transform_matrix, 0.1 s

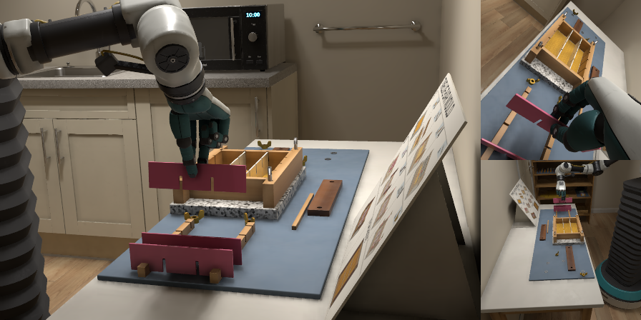R 426 -463 148, 0 0 -100, 50 86 0, 0, tips 15 40 124, 24 53 125, 7 53 125, -10 41 57, -22 41 52. Base. Camera 273 -1380 387, 23 94 -24, 97 -25 -4
matrix: -0.864 0.503 0.003 0.426 0.503 0.864 0.000 -0.463 -0.003 0.002 -1.000 0.148; gripper: 0.000; thumb: 0.015 0.040 0.124; index: 0.024 0.053 0.125; middle: 0.007 0.053 0.125; ring: -0.010 0.041 0.057; little: -0.022 0.041 0.052
base: 0.000 0.000 0.000

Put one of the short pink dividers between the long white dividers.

matrix: -0.864 0.503 0.008 0.438 0.503 0.864 0.009 -0.441 -0.003 0.011 -1.000 0.155; thumb: 0.016 0.053 0.119; index: 0.022 0.047 0.122; middle: 0.006 0.047 0.122; ring: -0.010 0.042 0.056; little: -0.021 0.041 0.052
